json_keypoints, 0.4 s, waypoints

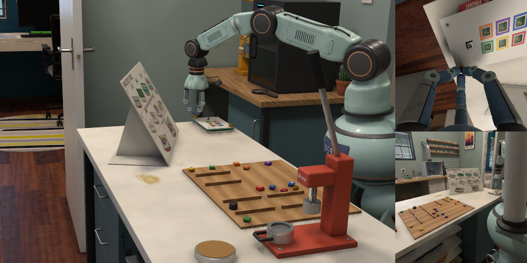R 351 -575 53, -1 0 -100, 71 71 -1, 5, tips 0 -10 147, 9 5 146, -9 5 147. Base. Camera 1094 1587 590, -32 -91 -26, -95 32 2
{"arm": {"points": [352.2, -575.3, 172.7, 342.7, -584.0, 52.8, 360.1, -566.7, 52.7], "thumb": [0.0, -10.4, 146.7], "index": [8.7, 5.3, 146.4], "middle": [-9.0, 5.0, 146.6]}, "base": [0.0, 0.0, 0.000]}

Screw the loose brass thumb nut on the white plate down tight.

{"arm": {"points": [351.7, -575.6, 171.9, 353.4, -587.3, 51.9, 349.2, -563.3, 52.0], "thumb": [0.0, -10.5, 146.7], "index": [9.0, 5.3, 146.4], "middle": [-8.6, 4.9, 146.5]}}
